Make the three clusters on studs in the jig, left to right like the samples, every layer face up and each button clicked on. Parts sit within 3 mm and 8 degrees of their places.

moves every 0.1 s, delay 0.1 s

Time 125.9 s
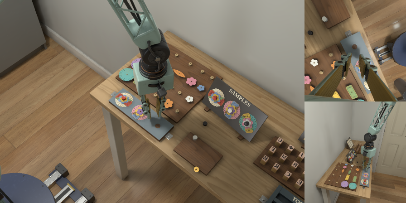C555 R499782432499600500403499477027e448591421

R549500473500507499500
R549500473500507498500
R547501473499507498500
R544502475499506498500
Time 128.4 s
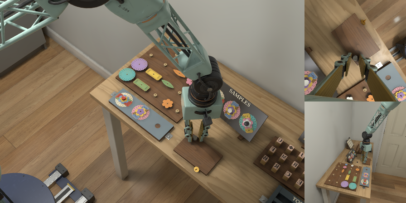C555 R535790413500600500400500495027e465611404

hold
hold
hold
hold
R500500500500500500493
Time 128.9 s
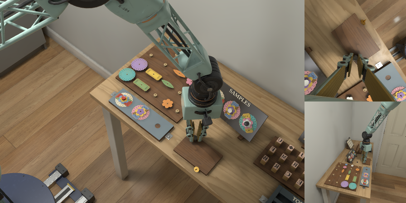C555 R535790413500600500400500495015e465611404

hold
hold
R500495500
R500490500
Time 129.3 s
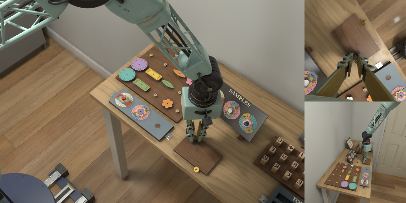C555 R535790413500600500400500495015e465611404

R499484500
R497483501500501500500
R489486506500503500500
R480493512500506501500
